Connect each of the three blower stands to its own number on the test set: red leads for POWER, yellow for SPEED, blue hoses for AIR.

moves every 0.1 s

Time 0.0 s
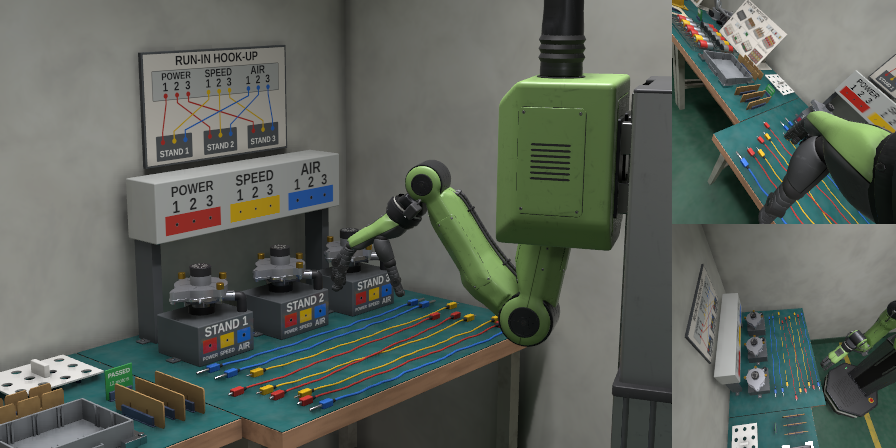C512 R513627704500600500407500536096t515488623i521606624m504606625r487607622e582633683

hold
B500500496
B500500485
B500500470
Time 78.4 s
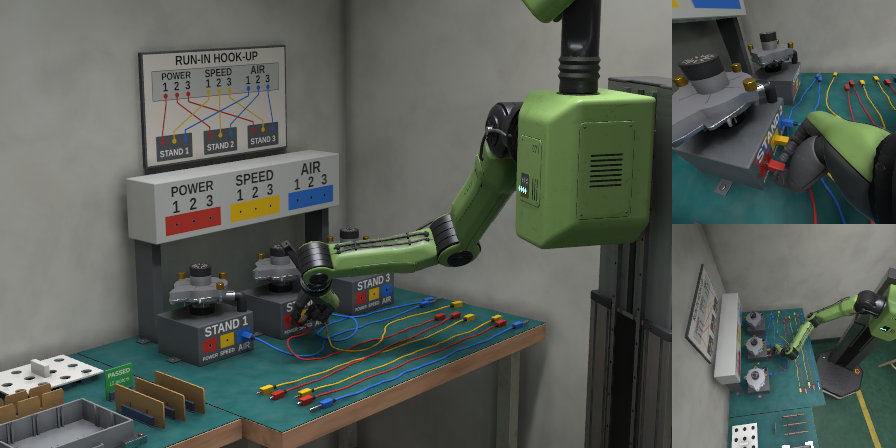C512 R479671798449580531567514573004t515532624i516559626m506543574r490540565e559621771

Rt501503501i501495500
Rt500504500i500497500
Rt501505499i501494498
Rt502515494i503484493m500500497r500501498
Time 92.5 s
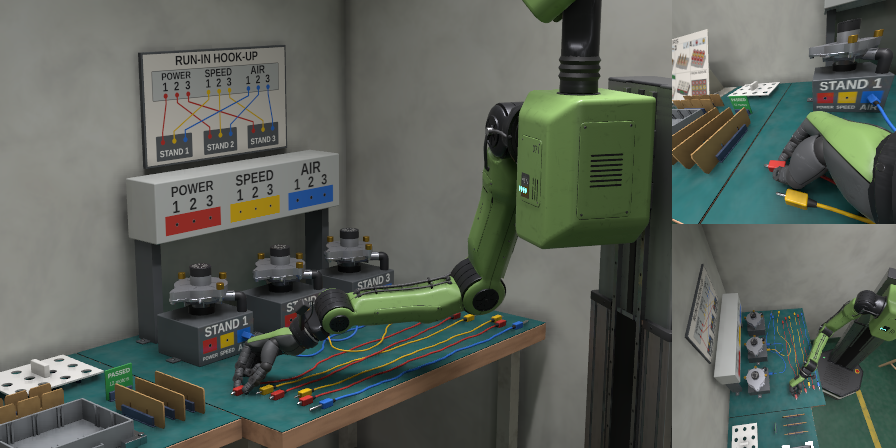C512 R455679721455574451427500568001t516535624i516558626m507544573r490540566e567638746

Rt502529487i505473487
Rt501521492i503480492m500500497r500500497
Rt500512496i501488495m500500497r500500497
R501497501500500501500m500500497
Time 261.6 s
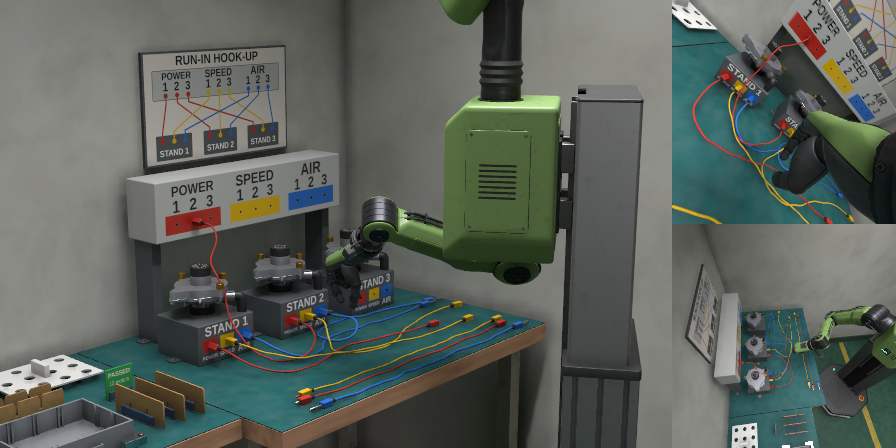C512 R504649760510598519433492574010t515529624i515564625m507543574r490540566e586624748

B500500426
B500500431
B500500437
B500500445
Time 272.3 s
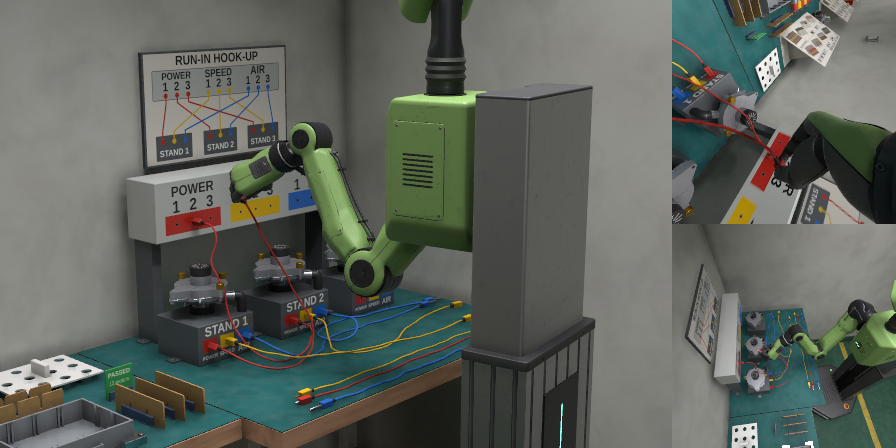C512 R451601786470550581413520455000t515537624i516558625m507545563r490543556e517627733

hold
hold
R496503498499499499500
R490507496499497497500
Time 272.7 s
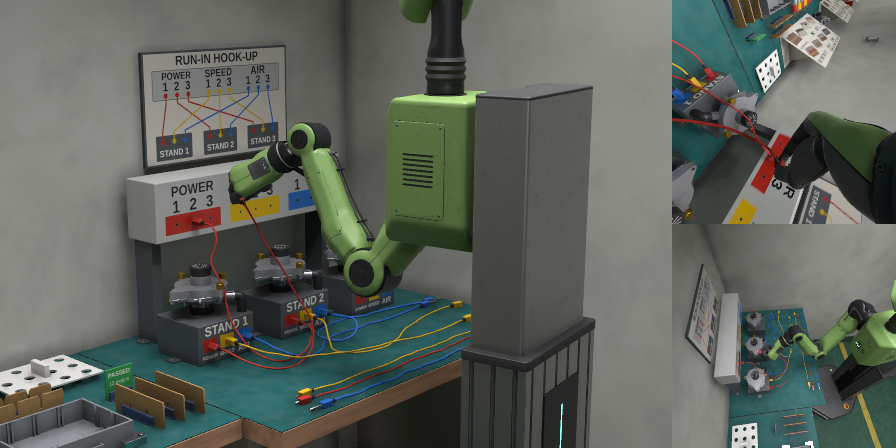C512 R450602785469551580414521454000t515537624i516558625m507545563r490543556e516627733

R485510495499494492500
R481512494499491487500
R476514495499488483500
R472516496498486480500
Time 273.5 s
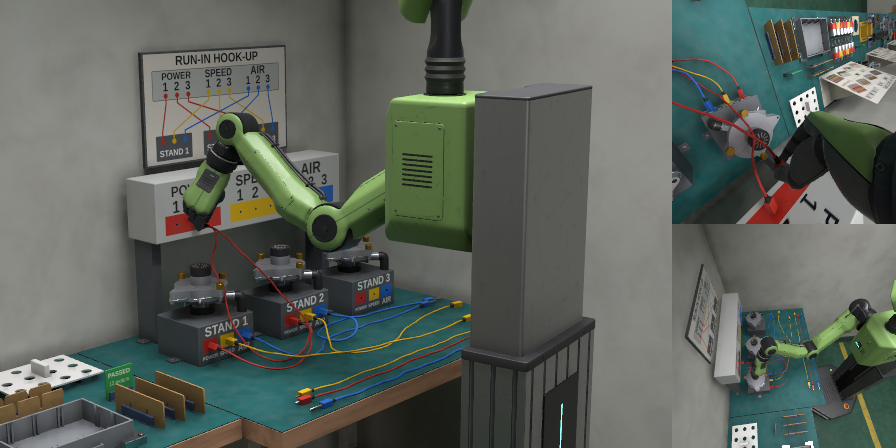C512 R428615785479572566452551429000t515537624i516558625m507545563r490543556e499607741

R478506509495504493500t505525489i505475488
R483504509497506496500
R487502508499504499500
R491501506
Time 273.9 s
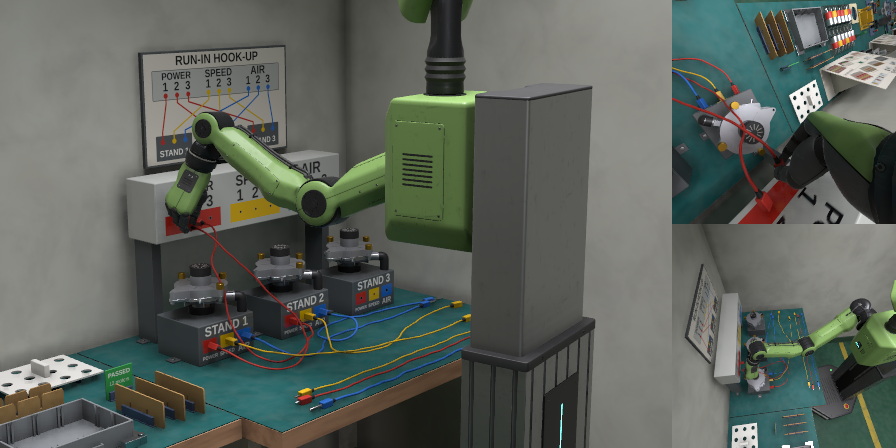C512 R422616789487575565450552430000t515537624i516558625m507545563r490543556e494596746

R496500503
hold
hold
hold
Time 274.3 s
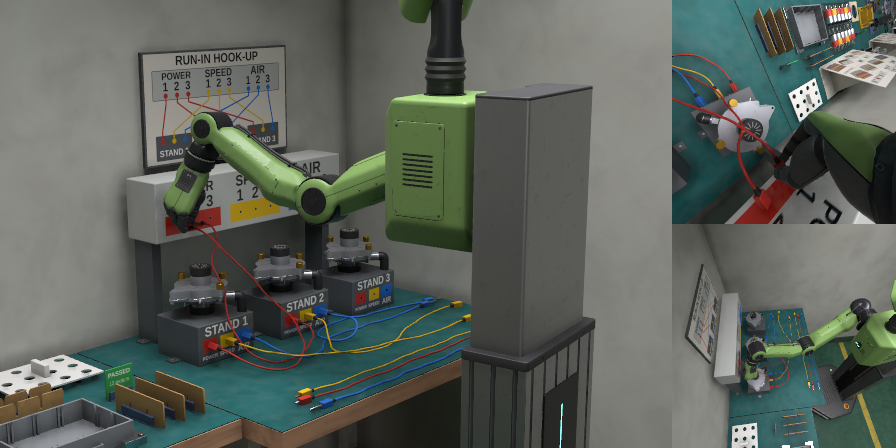C512 R421616789487575565450552431000t515537624i516558625m507545563r490543556e494595746

hold
R499500500
hold
R500500500
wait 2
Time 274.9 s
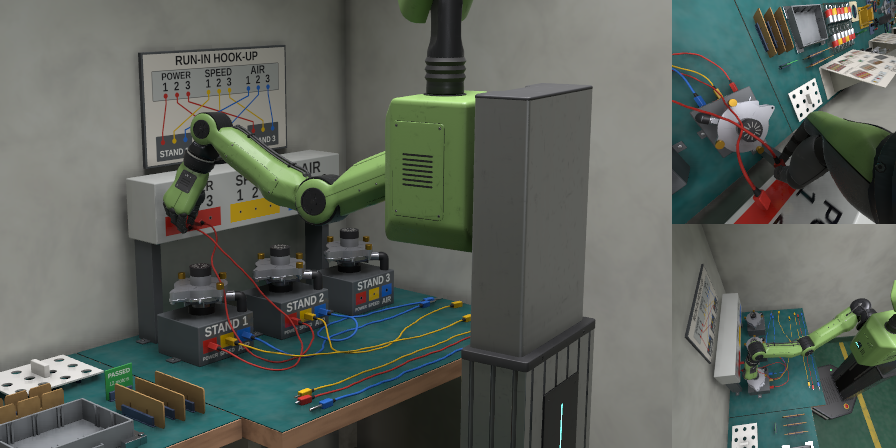C512 R421616789487575565450552431000t515537624i516558625m507545563r490543556e494595746

hold
R498499500500502502500
R497499501500504503500
R496499502
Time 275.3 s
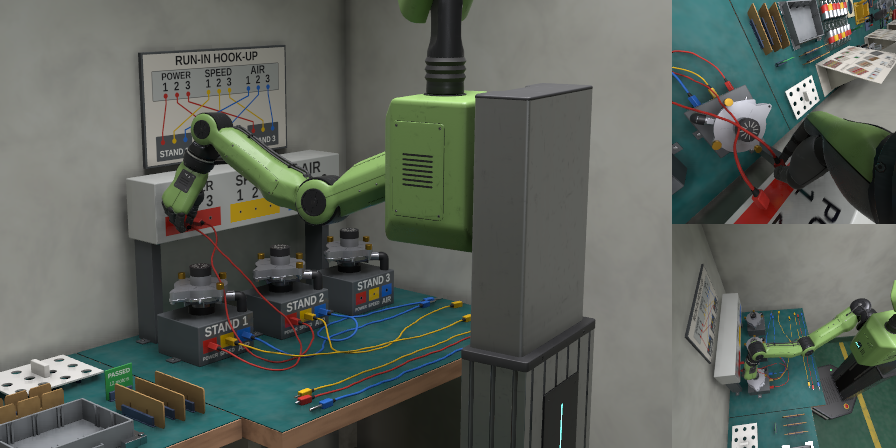C512 R420616790487575565447550432000t515537624i516558625m507545563r490543556e494596746

R496500503
R496500503
R497500504
R497500504
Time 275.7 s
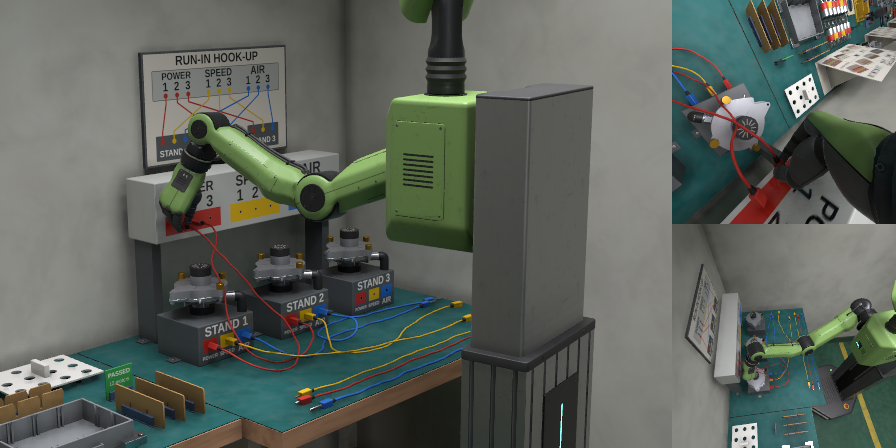C512 R419616790488575566446551432000t516537624i516558625m507545563r490543556e493594747

hold
hold
hold
R498500506501500500500t503529486i506471485
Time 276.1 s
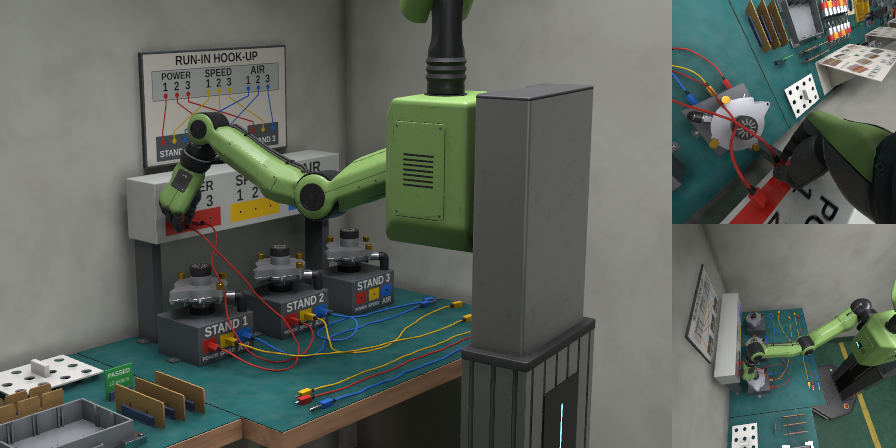C512 R419616790488575566446551432000t517537624i516558625m507545563r490543556e493593747

R498499509t504536481i508465479
R497498511501500500500t504537480i508464478
R496499511501500500500
R495500511t505537479
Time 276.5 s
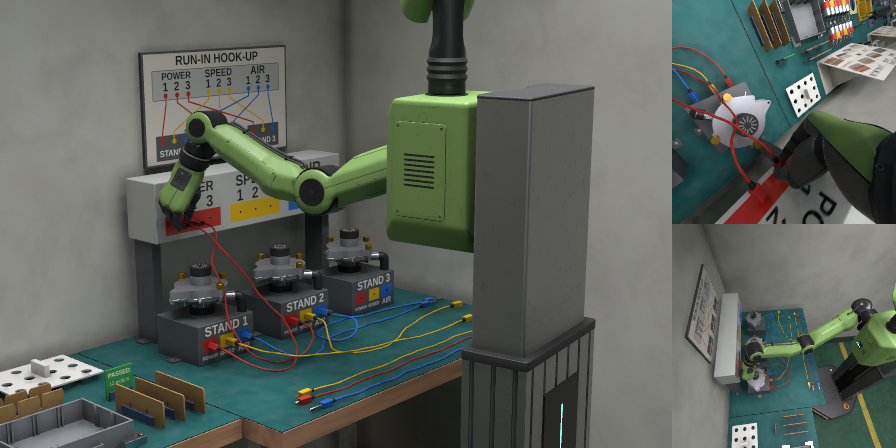C512 R418615791489574566448552433000t516537624i517558624m507545563r490543556e493591748

R495500512502500501500t504538478
R494499513
R494499513
R495501513
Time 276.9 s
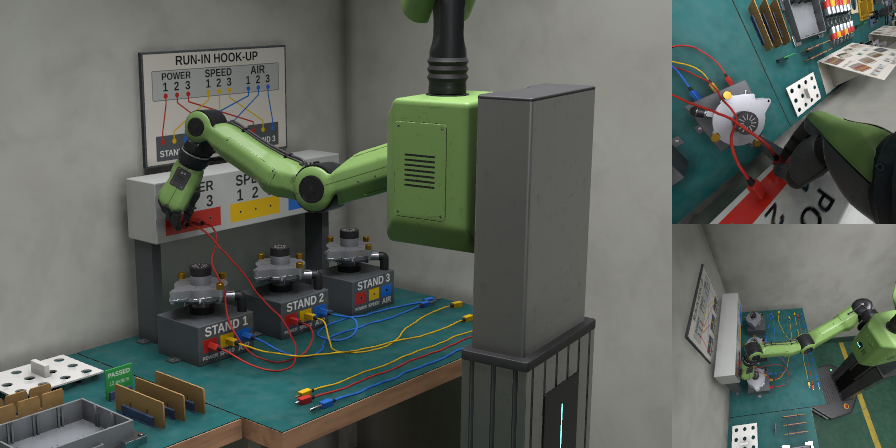C512 R418615792489574566448553433000t518539623i516560625m507545563r490543556e492590749

R495503513
R495502513
R495501512
R498500506t503533481
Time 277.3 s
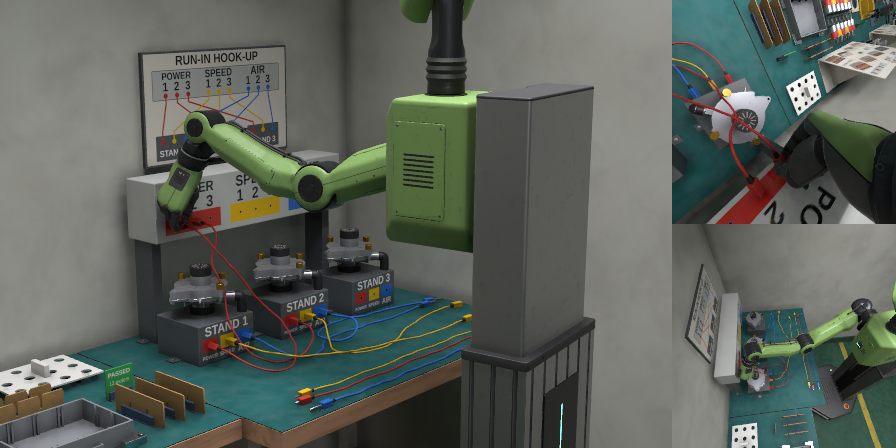C512 R417615793489574567448553433000t519542622i516562625m507545563r490543556e492589749

R500500502500501502500
R501501500
R502501499
R501500498500500500500
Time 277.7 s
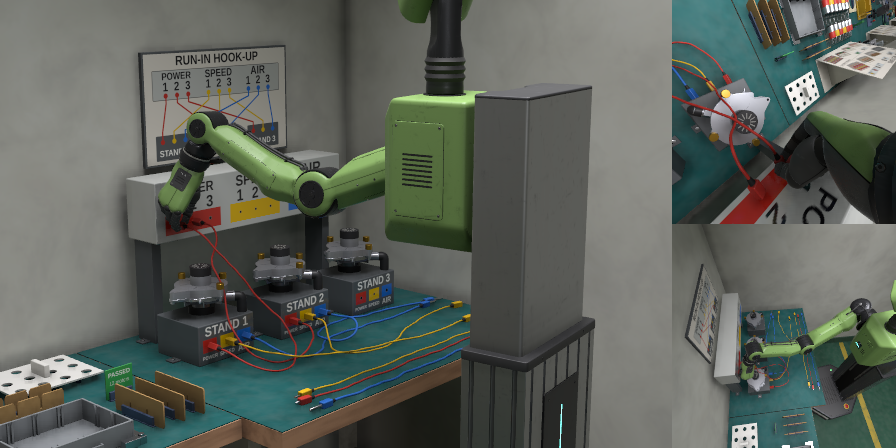C512 R418616793488574566446551433000t517541622i515562625m507545563r490543556e493592748

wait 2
Rt503526486i506469485
Rt501509497i502489497
Rt500499500i500501500
Rt500498500i500502500
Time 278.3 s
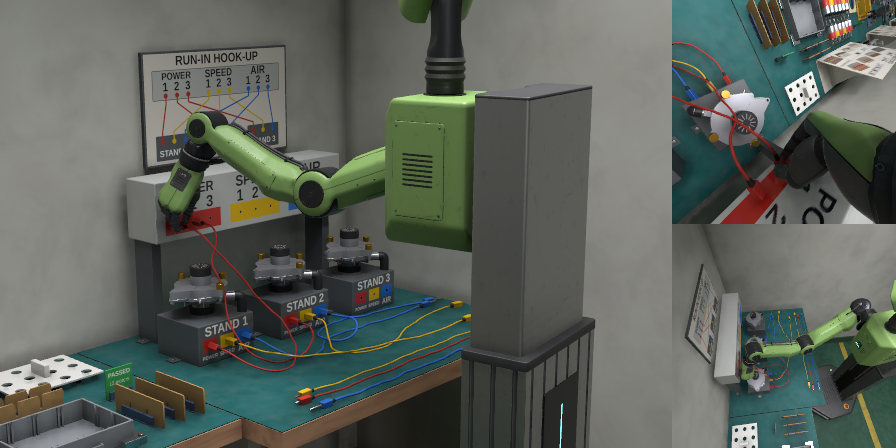C512 R418616792488574566447551433001t517539623i515564625m507545563r490543556e493592748

Rt500498500i500503500
hold
R501500500
R501497497i500498500
R502493494499500500500t500499500i500497500m500500501r500500501
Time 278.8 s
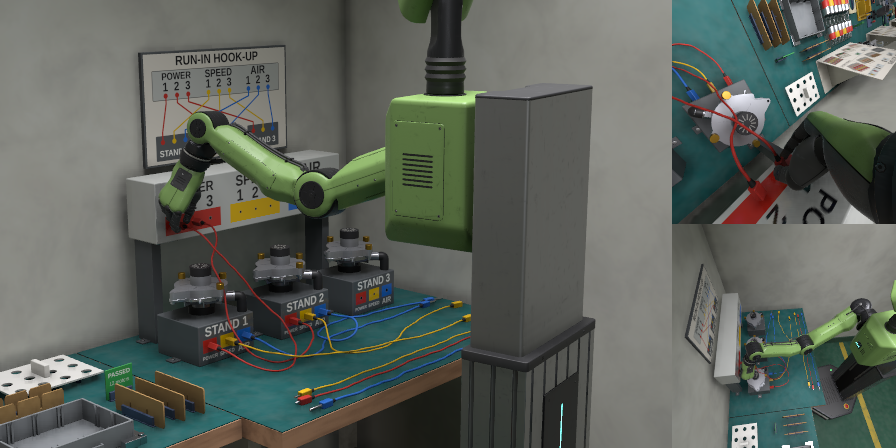C512 R418615792488574566447551433003t517537623i515565625m507545563r490543556e493592748

R504488489499498501500t500495501i500498500m500499505r500498504
R506484485500497502500
R507483485502496505500t499495501m500499505r500499505
R508484486504495507500m500500505r500499505
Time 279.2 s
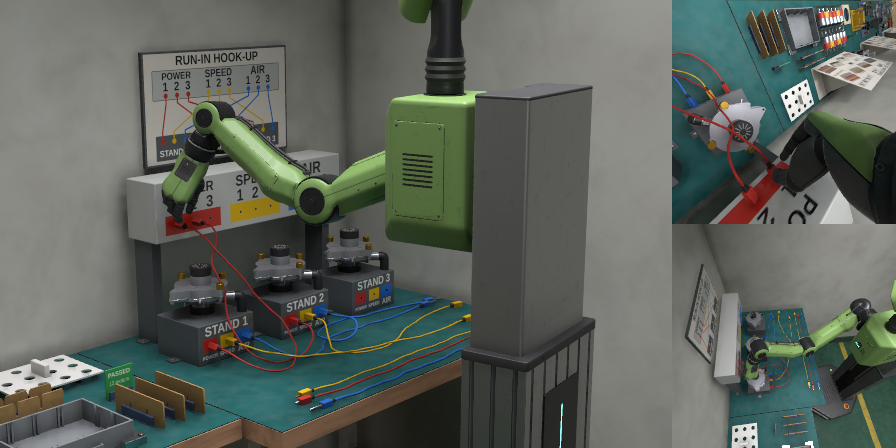C512 R420609786482573566447549431006t516533624i515564626m507544568r490541560e493596744

R508486489504497508500t499497501m499500505r500500505
R506487491503499508500m499500504
R503489494502499506500i499500500r500500502
R501491497501500504500m500500502
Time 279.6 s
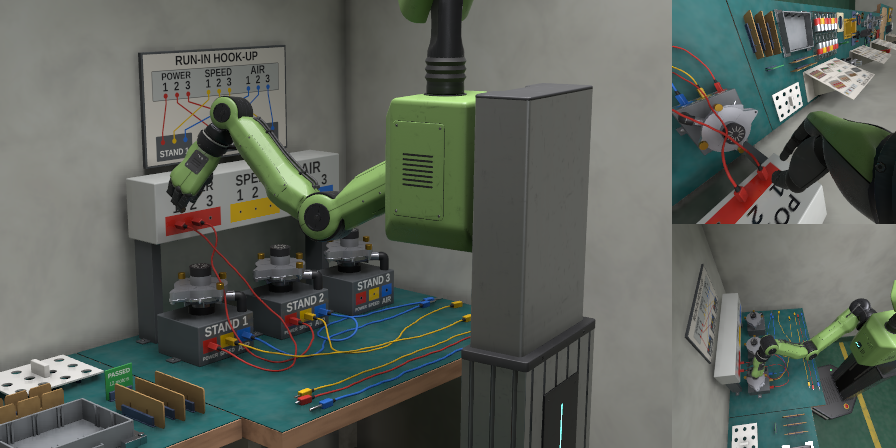C512 R423603782471567568444546431009t516530625i515564626m506543573r490541565e495602740

R500495500
R500498501
hold
hold
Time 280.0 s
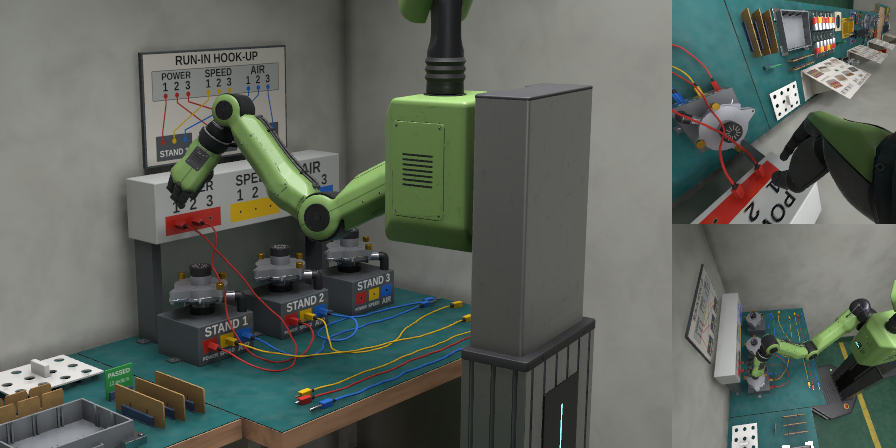C512 R423601782470567569443545431009t516529625i515564626m506543574r490540566e495602740

hold
B500500490
B500500473
R501500501 B500500455
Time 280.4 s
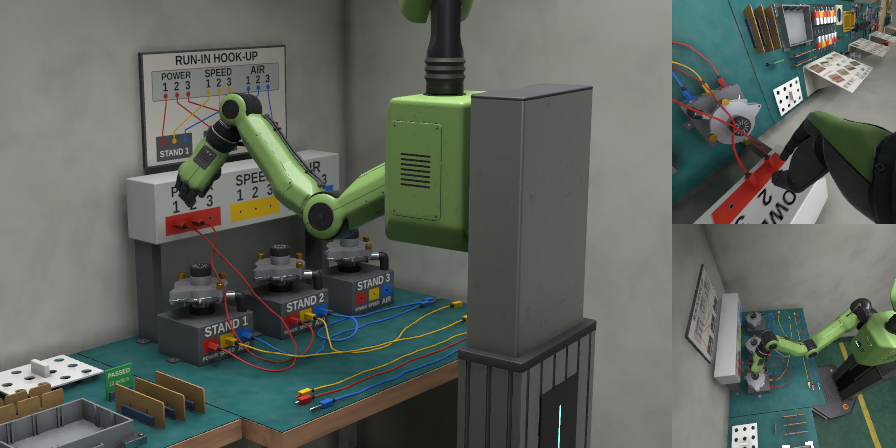C512 R429601789474566570440546435009t516529625i515564626m506543574r490540566e498602742

R502500501 B500500444
R502500501 B500500440
B500500443
B500500453
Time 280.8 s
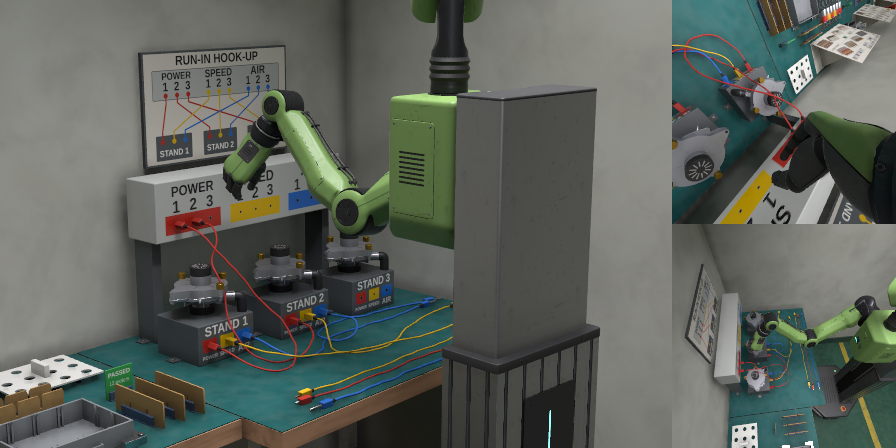C512 R452601809487566574429546446009t516529625i515564626m506543574r490540566e511602751

R499500499 B500500470
hold
R498500499
hold
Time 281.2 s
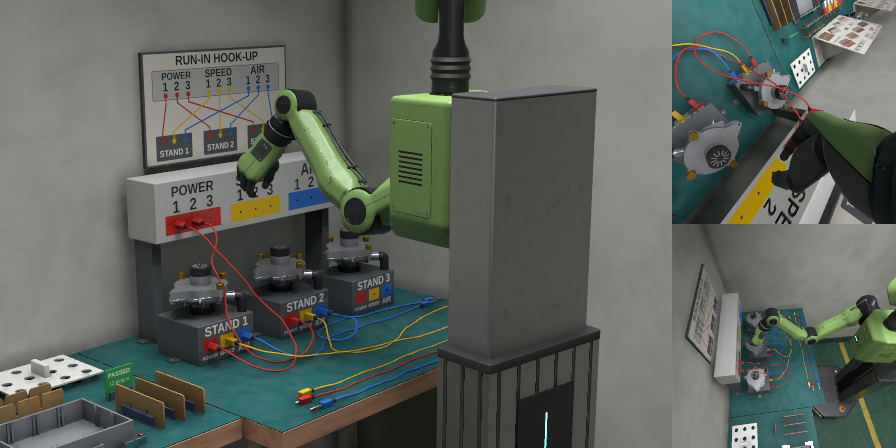C512 R457601812489567574427545449009t516529625i515564626m506543574r490540566e515602753

hold
hold
hold
R506503502501500500500
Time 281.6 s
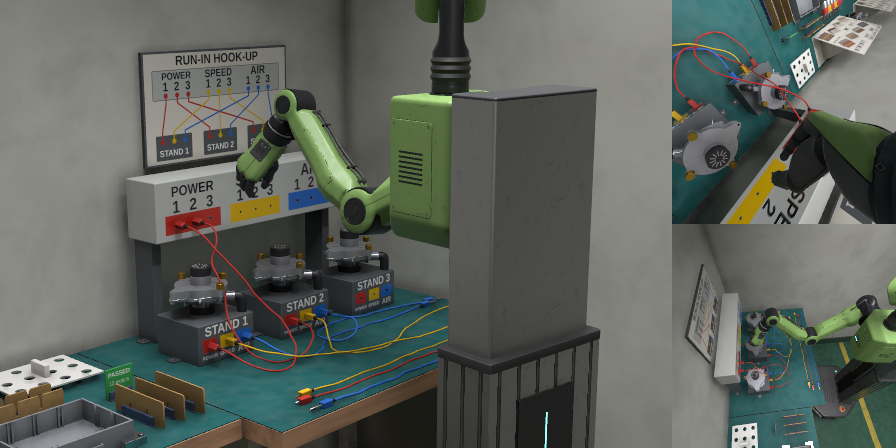C512 R457601812489566574427546449009t516529625i515564626m506543574r490540566e515602753

R513507504502501499500
R522512508502504500500
R530515511502507501500
R537520514503513505500
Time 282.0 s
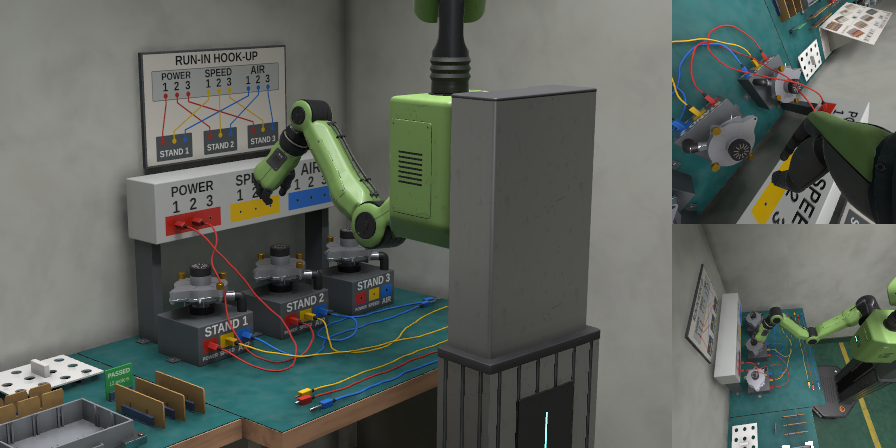C512 R467607816494564577423546456009t515529625i515564626m506543574r490540566e521609753

R541523516503519509500
R541522517501522511500
R539519516498524511500
R537519516495525510500
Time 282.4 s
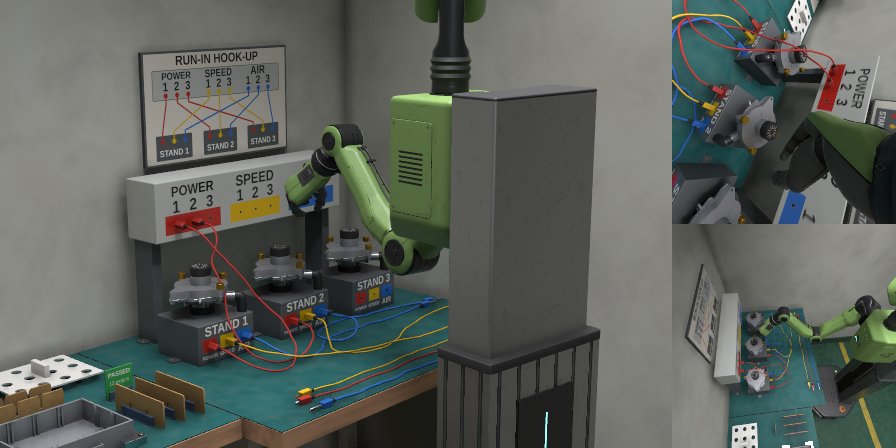C512 R483616823509564576408534482009t515529625i515564626m506543574r490540566e535622753

R537520517492525508500
R541521519491526505500
R545523521491526503500
R548526521494525502500
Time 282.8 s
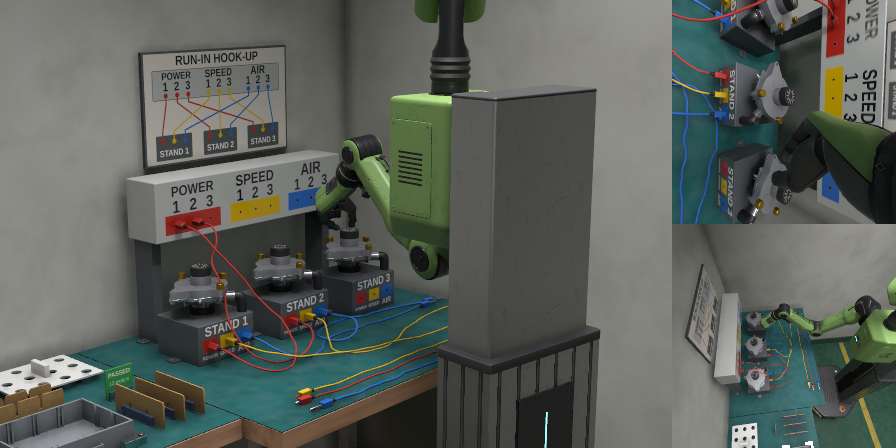C512 R505627832532575557405525520009t515529625i515564626m506543574r490540566e549625758

R551527521497524503500
R552528520501523505500
R552528520505522507500
R552528519506521508500
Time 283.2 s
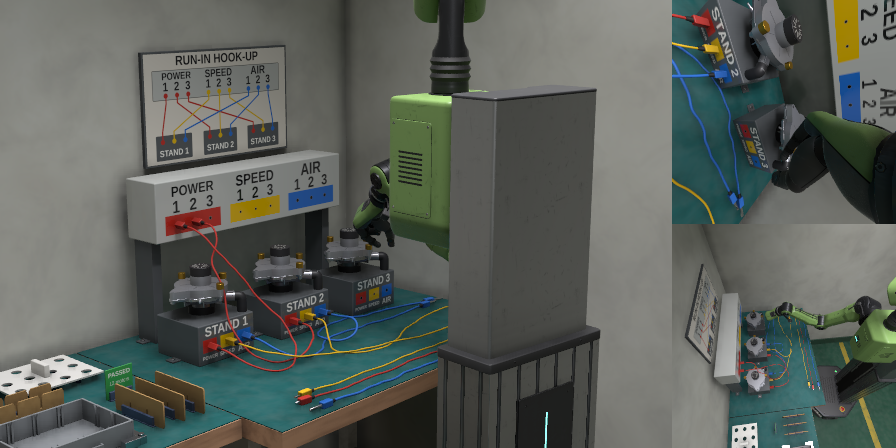C512 R525638840543577547415518549009t515529625i515564626m506543574r490540566e568628760

R552528519507519508500
R551529519507516508500
R551530519507514507500
R549531518505511505500
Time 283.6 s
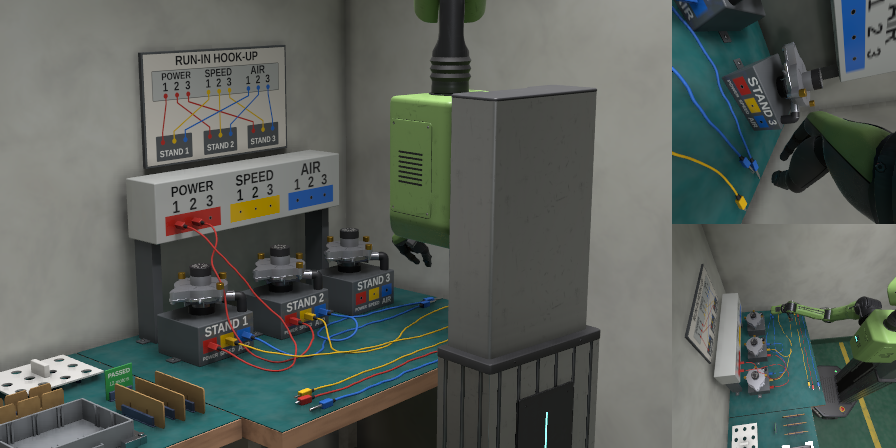C512 R550653849545579542430501572009t516529625i515564626m506543574r490540566e590628758

R547531517504508502500
R539528514502505500500
R529524510501503499500
R518520506
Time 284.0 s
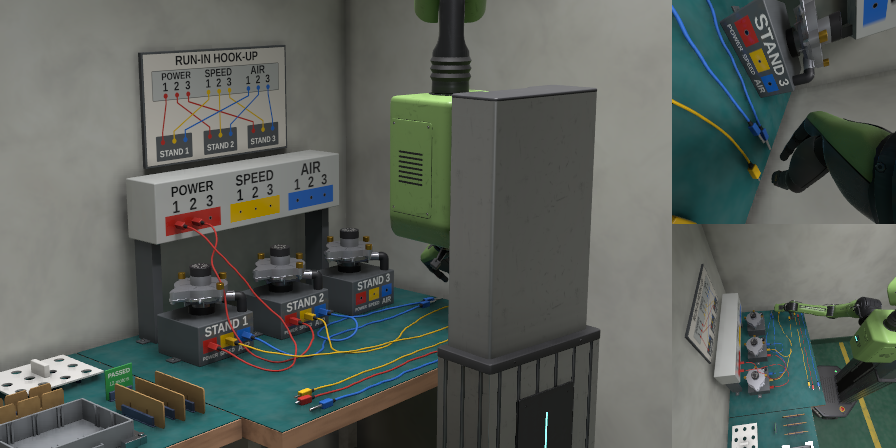C512 R565665855548578541436499576009t515529625i515564626m506543574r490540566e600626758

R510514504
R505507502
R501502500
hold
hold
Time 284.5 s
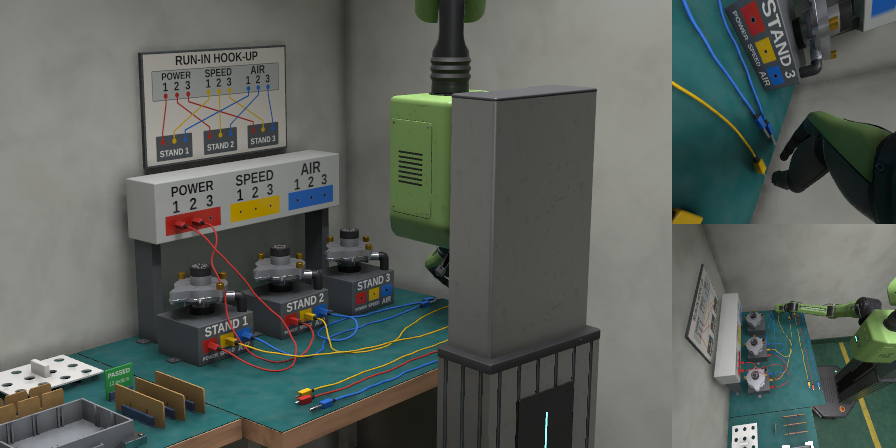C512 R567668856548578541435499576009t515529625i515564626m506543574r490540566e601626757

R500503500500500500500
R500507501
R500511503499499500500
R499515504
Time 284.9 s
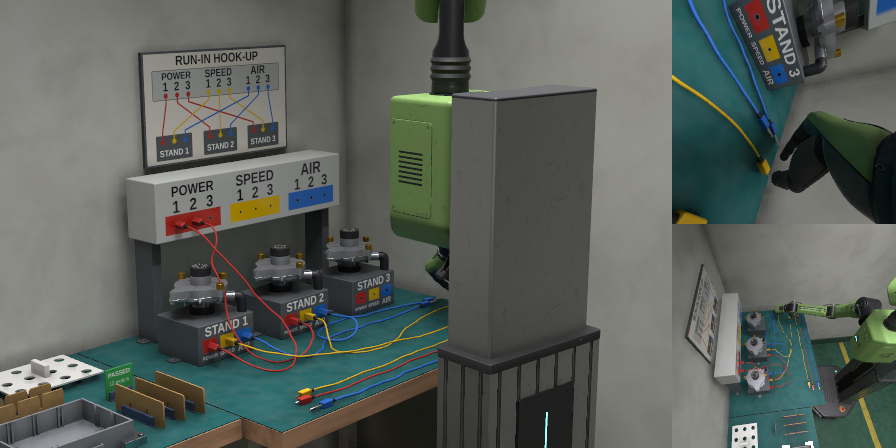C512 R567671856547578541435500576009t516529625i515564626m506543574r490540566e600626757

R500518504499499501500
R501518503
R501513502
R501508501
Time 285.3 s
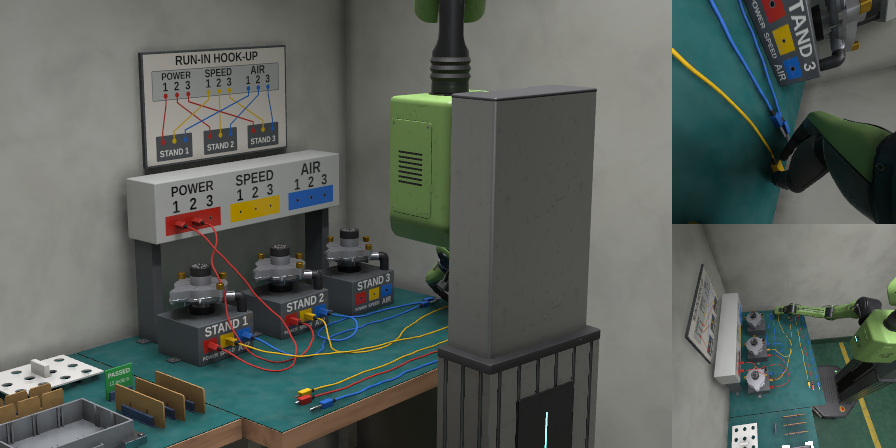C512 R567679858546579540434500575009t516529625i515564626m506543574r490540566e597627758

R500503500500500500500
hold
R500500500
hold
R500500500
hold
Rt500506500i501494500
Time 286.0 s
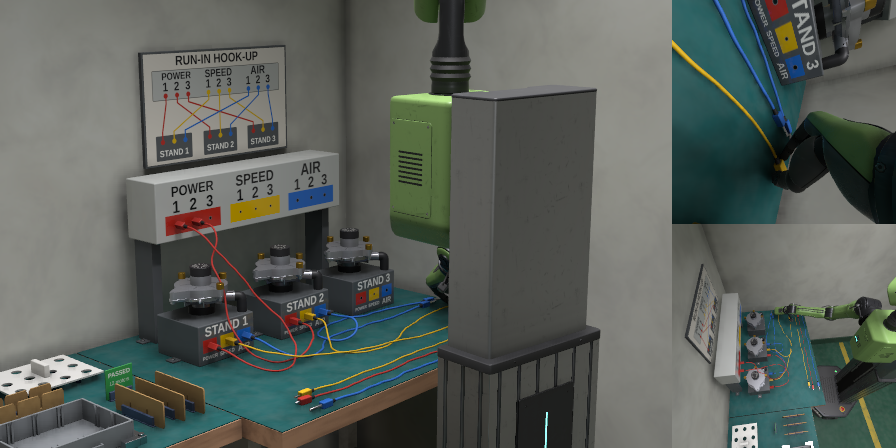C512 R568679858546579540434500575009t515530625i515564626m506543574r490540566e596627758

hold
Rt500506500i501494500
Ri501494500
Rt501510496i502489496m500500499
